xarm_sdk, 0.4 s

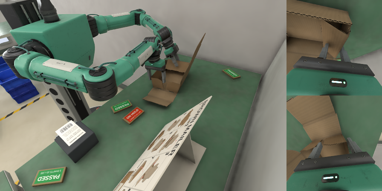R 583 56 850, 14 -4 -99, -93 33 -14, 86. L 679 260 854, 50 -10 -86, 21 98 1, 38. Base. Camera 741 -627 1339, -26 71 -66, 95 29 -7
right.set_servo_cartesian([583.5, 56.3, 849.9, -171.8, 0.3, -109.7])
right.set_gripper_position(665)
left.set_servo_cartesian([678.7, 259.7, 854.4, 179.5, 30.5, 167.7])
left.set_gripper_position(297)
base.move(0.0, 0.0, 0.0)

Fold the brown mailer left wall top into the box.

right.set_servo_cartesian([585.2, 56.7, 848.7, -172.0, 0.3, -109.6])
left.set_servo_cartesian([679.4, 261.4, 853.0, 179.5, 30.2, 167.5])
left.set_gripper_position(288)
base.move(0.1, 0.0, 0.0)
